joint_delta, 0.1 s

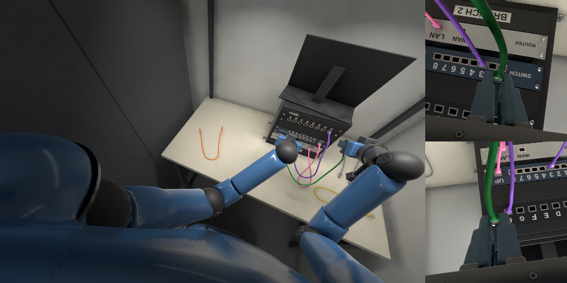R joints 24 19 128 19 -99 -13, 578 -359 264, 77 1 -64, -1 100 0, 11. L joints -44 28 87 -26 -63 30, 626 -189 168, 81 -24 -54, 27 96 -3, 11. Torso joints 665. Base. Camera 100 23 742, 56 19 -81, 32 -95 0

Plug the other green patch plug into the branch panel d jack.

R499500500499500500495 L509490488503551495494 B500500500
